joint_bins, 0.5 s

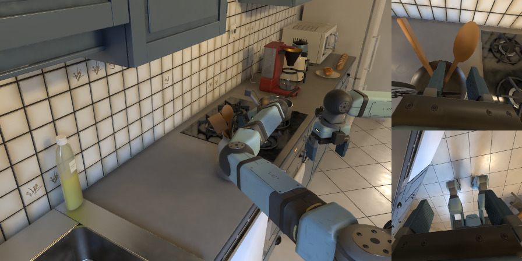R joints 95 10 -84 96 -84 97 -93, 509 54 1171, 0 0 -100, 0 -100 0, 94. L joints 84 14 -86 59 24 -93 -96, 858 216 1128, 57 65 -50, 70 -70 -12, 40. Torso joints 342. Camera -245 655 1717, 86 -20 -47, -23 -97 1

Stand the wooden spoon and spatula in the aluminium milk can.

127 128 127 128 127 128 128 255 139 126 131 151 135 101 130 110 130
